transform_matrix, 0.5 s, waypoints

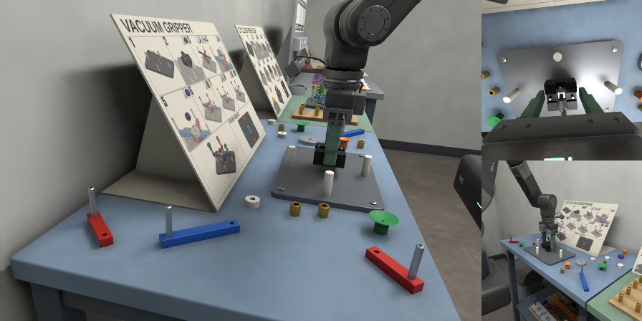R 443 74 49, 0 0 -100, 8 -100 0, 68. Camera 426 703 257, 27 -89 -36, -95 -31 5
matrix: 0.997 0.078 0.001 0.443 0.078 -0.997 0.001 0.074 0.001 -0.001 -1.000 0.049; gripper: 0.068

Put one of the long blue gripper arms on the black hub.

matrix: 0.998 0.064 0.001 0.443 0.064 -0.998 0.002 0.070 0.001 -0.001 -1.000 0.092
